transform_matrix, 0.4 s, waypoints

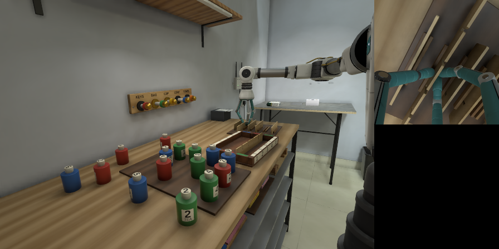R 557 -428 36, 0 0 -100, -99 -11 0, 4, tips 0 -10 199, 8 5 199, -4 4 200. Base. Camera 104 604 303, 65 -72 -23, -75 -66 -5
matrix: 0.107 -0.994 -0.002 0.557 -0.994 -0.107 -0.003 -0.428 0.003 0.003 -1.000 0.036; gripper: 0.004; thumb: 0.000 -0.010 0.199; index: 0.008 0.005 0.199; middle: -0.004 0.004 0.200
base: 0.000 0.000 0.000

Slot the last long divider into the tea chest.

matrix: 0.107 -0.994 -0.002 0.557 -0.994 -0.107 -0.003 -0.428 0.003 0.002 -1.000 0.070; gripper: 0.027; thumb: 0.000 0.012 0.191; index: -0.020 -0.012 0.185; middle: 0.022 -0.012 0.185
